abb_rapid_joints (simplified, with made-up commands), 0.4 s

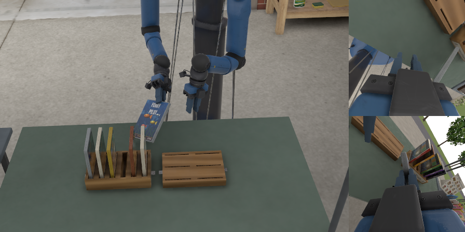R joints -40 -22 117 -29 -27 -28, 437 20 157, 85 43 -31, 47 -35 81, 13. L joints -9 -8 129 3 -110 70, 396 157 136, 19 -8 -98, 85 -49 20, 27. Torso joints 703. Base. Camera 1746 815 1303, -68 -38 -63, -47 88 -2
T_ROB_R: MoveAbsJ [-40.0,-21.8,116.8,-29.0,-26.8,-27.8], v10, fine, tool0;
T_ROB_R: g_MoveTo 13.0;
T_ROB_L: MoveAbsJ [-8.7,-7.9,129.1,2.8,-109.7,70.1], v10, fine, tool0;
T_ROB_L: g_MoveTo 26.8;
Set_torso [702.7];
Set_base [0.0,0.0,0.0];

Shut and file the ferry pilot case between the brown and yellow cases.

T_ROB_R: MoveAbsJ [-36.1,-13.9,123.6,-18.7,-50.4,-27.6], v150, fine, tool0;
T_ROB_R: g_MoveTo 0.0;
